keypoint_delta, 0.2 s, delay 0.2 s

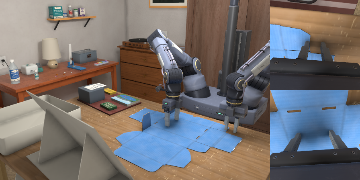R 172 551 1112, 0 100 0, 63 0 77, 76. L 429 555 1030, 0 100 0, 77 0 -64, 30. Base. Camera 570, 0 33 94, 100 1 0

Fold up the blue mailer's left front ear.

R499517501500500501501500500 L499506501478500518523500481 B500500500
